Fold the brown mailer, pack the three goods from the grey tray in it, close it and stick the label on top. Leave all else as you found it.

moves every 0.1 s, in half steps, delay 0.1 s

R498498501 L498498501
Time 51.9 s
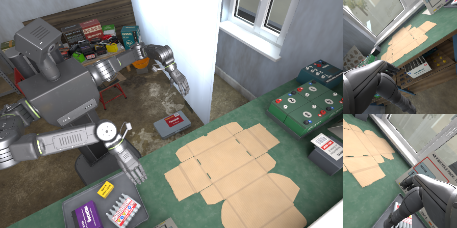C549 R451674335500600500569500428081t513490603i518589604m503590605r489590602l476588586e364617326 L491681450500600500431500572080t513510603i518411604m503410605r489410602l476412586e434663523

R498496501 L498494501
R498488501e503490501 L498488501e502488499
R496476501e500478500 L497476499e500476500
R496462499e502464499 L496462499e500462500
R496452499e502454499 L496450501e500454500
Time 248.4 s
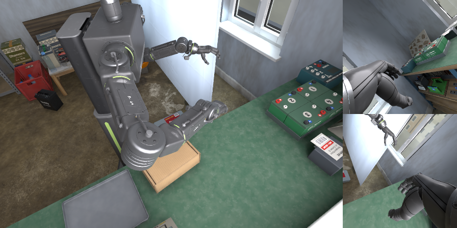C549 R535669398509598515554483582050t512508604i517571605m503571606r489571602l477573592e472602316 L543671504557582494418557508058t513496604i517425606m503425605r490425602l477423591e429667518

B511498569
B511498564
B510498558
B509498553
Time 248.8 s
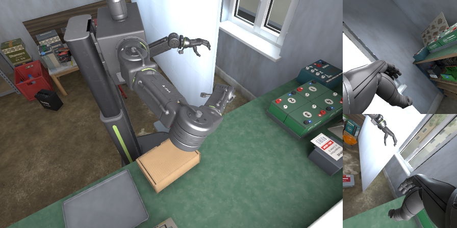C549 R546669420506598516536483592050t512508604i517571605m503571606r489571602l477573592e502602328 L532671526557582506418557492058t513496604i517425606m503425605r490425602l477423591e418667517

B508499547
B507499540
B506499532
B504499525
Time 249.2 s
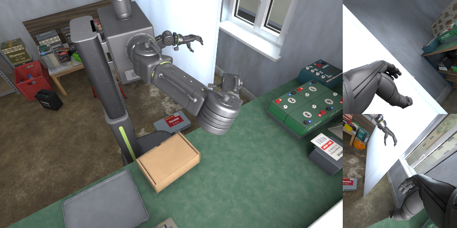C549 R551669436504598517523483596050t512508604i517571605m503571606r489571602l477573592e521602340 L523671540556582513420557481058t513496604i517425606m503425605r490425602l477423591e410667515

B503499518
L497498499 B502499510
hold
hold
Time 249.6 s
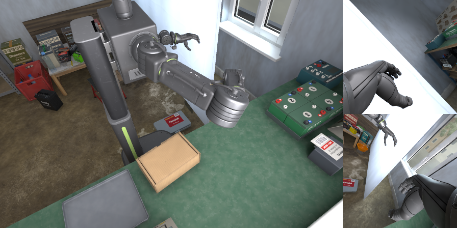C549 R552669442503598517519483597050t512508604i517571605m503571606r489571602l477573592e528602346 L519671544555582516421557477058t513496604i517425606m503425605r490425602l477423591e407667513

hold
hold
hold
R498502501 L498502501
R498512501e500514500 L498512501e500514500
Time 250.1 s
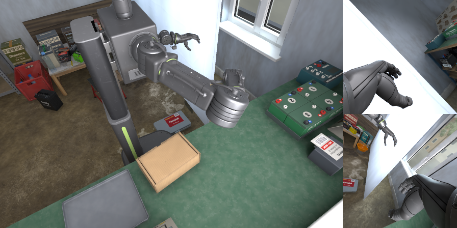C549 R552669442503598517519483597050t512508604i517571605m503571606r489571602l477573592e528602346 L520671544555582516421557477058t513496604i517425606m503425605r490425602l477423591e407667513

R498530501e500532500 L497530499e500532500
R498548501e501546502 L497548499e500546500
R498558501e503552501 L498558501e499550498
R498556501e501552502 L498558501e499550498
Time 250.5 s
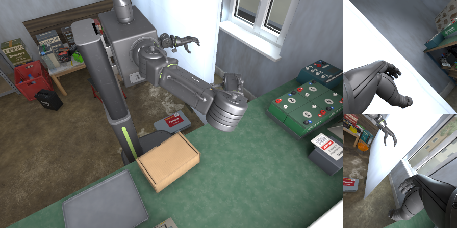C549 R552676442503598517519483597050t512508604i517571605m503571606r489571602l477573592e528607346 L520678543555582516421557477058t513496604i517425606m503425605r490425602l477423591e407672513

R497552499e500550500 L498554501e500550500
R497542499e499548498 L498542501e503550501
R497526499e497538497 L498526501e503542503
R498510501
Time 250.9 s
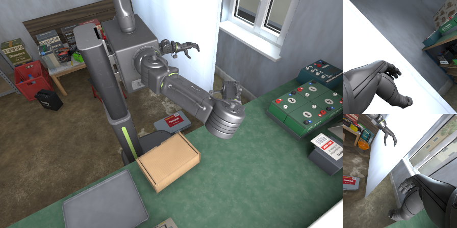C549 R552685442503598517519483597050t512508604i517571605m503571606r489571602l477573592e528616346 L520687544555582516421557477058t513496604i517425606m503425605r490425602l477423591e407681513

hold
hold
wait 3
Rt500498501i501503501m500501500r500498500
Rt500492501i501509501m501506500r500486495l501494501
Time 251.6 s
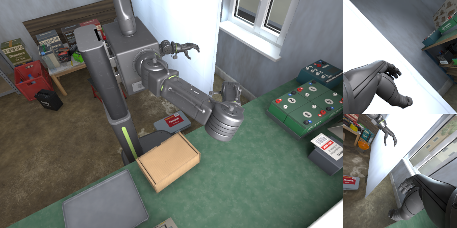C549 R552686442503598517519483597051t512508604i517571605m503571606r489571602l477573592e528619346 L520688544555582516421557477058t513496604i517425606m503425605r490425602l477423591e407684513

Rt501487500i502515499m502513500r501471482l504473494
Rt501486499i502514498m502516500r502467463l506460475
Rt500489498m501512499r502479463l504471462
Rl501489468
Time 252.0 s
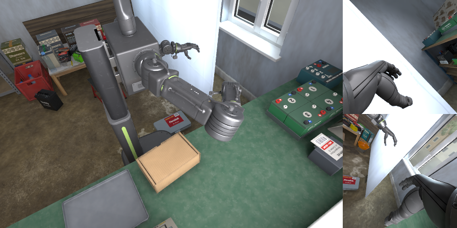C549 R552686442503598517519483597081t513493604i520588605m505586606r491536574l482536576e528619346 L520688544555582516421557477058t513496604i517425606m503425605r490425602l477423591e407684513

Rl500500483
Rm500501500
Rr500500497l500500497
Rr500500498
Rr500500498
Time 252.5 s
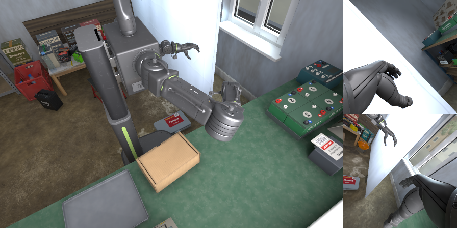C549 R552686442503598517519483597081t512489603i520589604m505590605r492533557l482533551e528619346 L520688544555582516421557477058t513496604i517425606m503425605r490425602l477423591e407684513

R502498493504504499500t500505501i500493501m500495500
R513494473509518495500t500510501i500488501m500489500
R524488455516528491500t500512501i500487500m500487500 L497500499
R528486443519536488500t500513500i500489500m500487500
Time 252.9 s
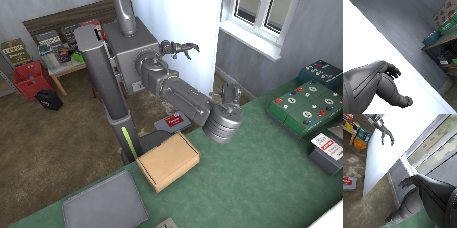C549 R554685439506598520525479595072t512496604i520579605m505582605r492533556l482532550e526619344 L520688544555582516421557477058t513496604i517425606m503425605r490425602l477423591e407684513

R530486442521536487500t500512500i500488500m500488500
R530488442521538487500t500513500i500489500m500488500
R530488442522536489500t500504500i500499500m500499500r500500499
R529488445520534490500t501509499i500497499m500496499r500501498l501501499
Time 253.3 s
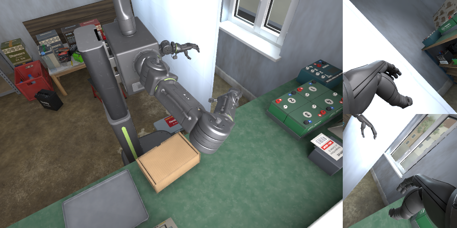C549 R560683429519594530543465583042t512511604i520565605m505567605r492533556l482532550e516619336 L520688543555582516421557477058t513496604i517425606m503425605r490425602l477423591e407684513

R527486446520534490500t500502500i500497500m500496500r500501500l501500500
R528484447519534488500t500503500
R528484449521536487500t500504500m500499500
R530486449523536487500t501513498i499494499m500496499r500500498l500500498
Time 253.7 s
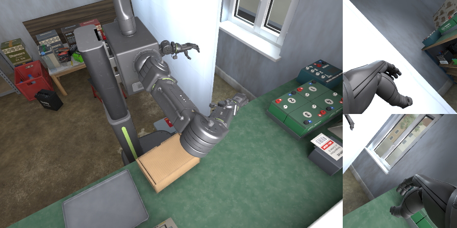C549 R566680419532588535557452567035t512515604i520563605m505563605r492534556l483533550e509616331 L520688543555582516421557477058t513496604i517425606m503425605r490425602l477423591e407684513

R532486448523536487500t500502500i500498500m500498500r500499500l500501500
R532486448521536487500t500496501i500501501m500500501l500500501
R534488448521538487500i500503501r500500501l500500501
R537490449521538487500i500502500
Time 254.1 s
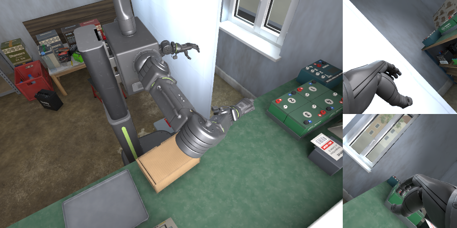C549 R573678409547580538566440545031t513518604i520562606m505562605r492533556l482533550e507614330 L520688543555582516421557477058t513496604i517425606m503425605r490425602l477423591e407684513

R539494450521538487500
R542494452522536489500
R544496453522538489500
R549498456519538488500
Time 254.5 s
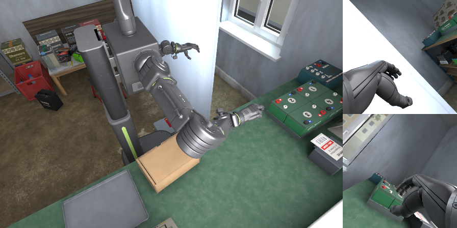C549 R581676400561571536569430521034t513516605i520563605m505562606r492534556l482533550e507615330 L520688543555582516421557477058t513496604i517425606m503425605r490425602l477423591e407684513

R552502457519538488500
R554504458519538488500
R559506461522538489500
R562506464522538489500
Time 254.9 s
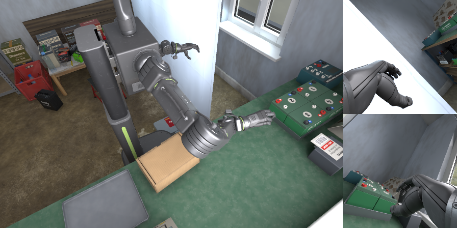C549 R591676392573561529565424496034t513516605i520563605m505563606r492534556l482533550e511619332 L520688543555582516421557477058t513496604i517425606m503425605r490425602l477423591e407684513

R567508465521538487500
R569510466519540488500
R572512467520540490500e545542543
R572512469520540490500
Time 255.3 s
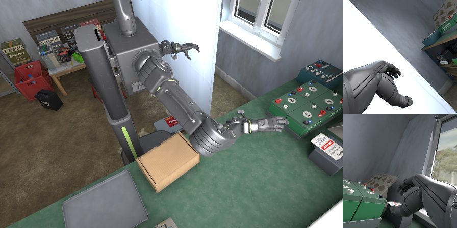C549 R604678385583552518556422471034t513516605i520563605m505563606r492534556l482533550e517626337 L520688543555582516421557477058t513496604i517425606m503425605r490425602l477423591e407684513

R573510471520538490500
R572510469522538489500e530554549
R565510472520536490500e524560551
R542508479513526494500e513544536
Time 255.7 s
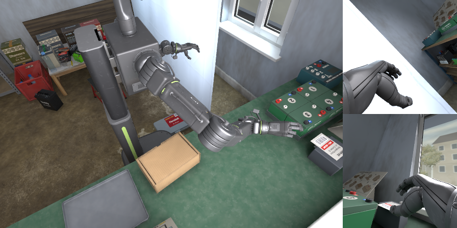C549 R617680379589545505541424449034t513516605i520563605m505563606r492534556l482533550e524634346 L520688543555582516421557477058t513496604i517425606m503425605r490425602l477423591e407684513

hold
hold
hold
hold
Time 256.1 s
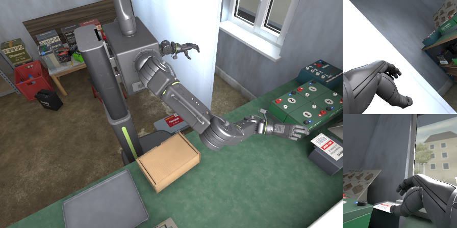C549 R621681376590543499535425443034t513516605i520563605m505563606r492534556l482533550e525640350 L520688543555582516421557477058t513496604i517425606m503425605r490425602l477423591e407684513

hold
hold
R499498503
R499496503
R499496503
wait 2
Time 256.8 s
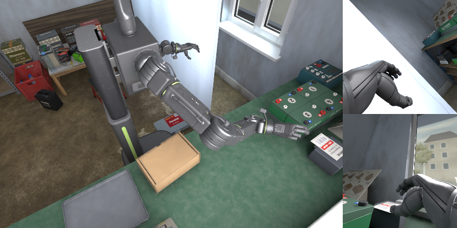C549 R621681377590543499535426443034t513516605i520563605m505563606r492534556l482533550e525640350 L520688543555582516421557477058t513496604i517425606m503425605r490425602l477423591e407684513

R529518499e508528525
R560540498
R576550495
R572542497500500500500
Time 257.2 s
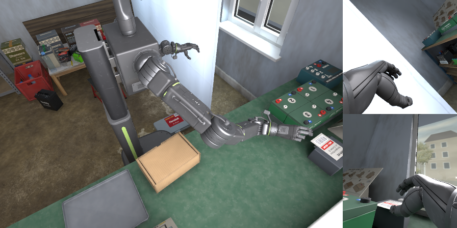C549 R628685377590543500535426443034t513516605i520563605m505563606r492534556l482533550e527644354 L519688543555582516421557477058t513496604i517425606m503425605r490425602l477423591e407684513

R560526496
R547514496
R541508496500500500500
R536506495
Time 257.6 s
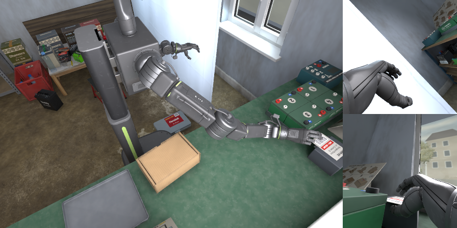C549 R640690376590543500535426443034t513516605i520563605m505563606r492534556l482533550e532650367 L520688543555582516421557477058t513496604i517425606m503425605r490425602l477423591e407684513

R524502497
hold
hold
hold
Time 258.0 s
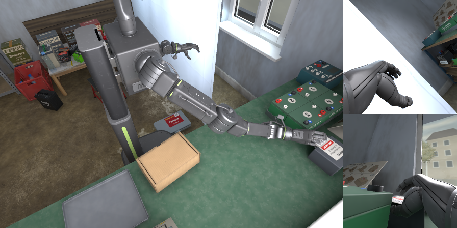C549 R644691376590543500535426443034t513516605i520563605m505563606r492534556l482533550e534651374 L520688544555582516421557477058t513496604i517425606m503425605r490425602l477423591e407684513

hold
R500498500
Rt500507500i500495500m500494500
R499500498
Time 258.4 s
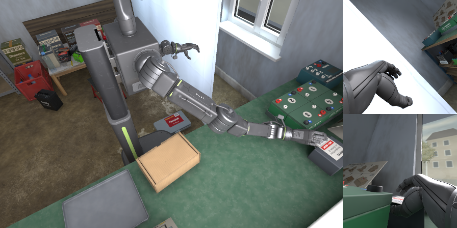C549 R644691375590543500535426443034t513516605i520563605m505562606r492534556l482533550e534652375 L520688543555582516421557477058t513496604i517425606m503425605r490425602l477423591e407684513

Rt500506500i500495500m500494500
R499498498t500505500i500495500m500494500
Rt500505500i500495500m500494500
Rt500505500i500495500m500494500
